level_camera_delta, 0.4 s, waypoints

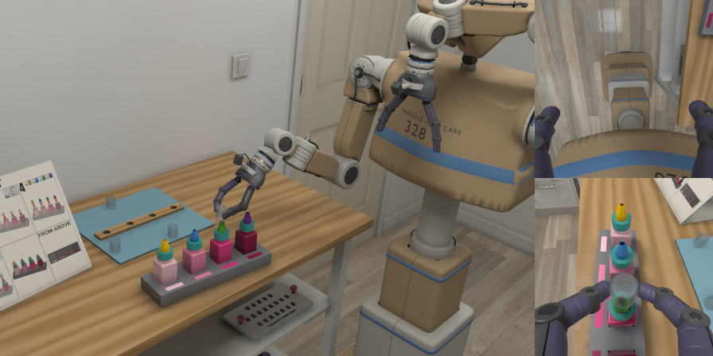R -62 789 1414, -59 68 -43, -60 0 80, 22, tips 0 -19 145, 0 19 146. L 352 504 1301, 0 100 0, -71 0 70, 126, tips 0 75 146, 0 -74 147. Base. Camera 973, 3 44 90, 100 -7 0

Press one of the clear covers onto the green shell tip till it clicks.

R504514502500500500486t500526488i500464481 L500500499500500500500 B499500500
